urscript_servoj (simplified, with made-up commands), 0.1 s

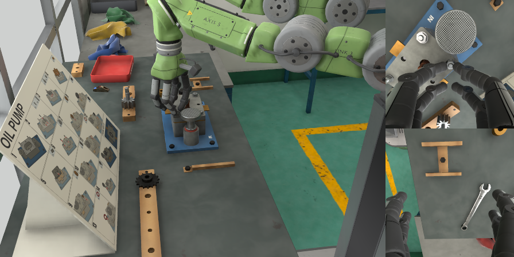R joints 33 -13 89 36 122 145 89, 444 -433 111, 0 0 -100, 100 1 0, 126, tips 18 -74 147, 18 74 146, -18 74 147, -18 -75 147. L joints -31 17 63 24 48 -131 -57, 532 -76 90, 0 0 -100, 72 69 0, 8, tips 18 12 147, 18 -12 147, -18 -11 146, -18 11 147. Torso joints 831. Base. Camera 584 834 606, -10 -84 -54, -99 12 -2
right: servoj([0.5722, -0.2299, 1.5488, 0.6229, 2.1345, 2.5269, 1.5545])
right: rq_move(0)
right: set_thumb([0.018, -0.074, 0.147])
right: set_index([0.018, 0.074, 0.146])
right: set_middle([-0.018, 0.074, 0.147])
right: set_ring([-0.018, -0.075, 0.147])
left: servoj([-0.5445, 0.2997, 1.1000, 0.4161, 0.8307, -2.2875, -0.9991])
left: rq_move(240)
left: set_thumb([0.018, 0.012, 0.147])
left: set_index([0.018, -0.012, 0.147])
left: set_middle([-0.018, -0.011, 0.146])
left: set_ring([-0.018, 0.011, 0.147])
set_torso([0.831])
set_base([0.000, 0.000, 0.0000])

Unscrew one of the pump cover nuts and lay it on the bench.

right: set_thumb([0.018, -0.074, 0.146])
right: set_index([0.018, 0.074, 0.147])
right: set_ring([-0.018, -0.074, 0.147])
left: servoj([-0.5581, 0.2837, 1.0659, 0.4915, 0.8594, -2.3323, -1.3659])
left: rq_move(255)
left: set_thumb([0.018, 0.011, 0.147])
left: set_index([0.018, -0.006, 0.147])
left: set_middle([-0.018, -0.007, 0.146])
left: set_ring([-0.018, 0.006, 0.146])
set_base([0.000, 0.000, -0.0001])
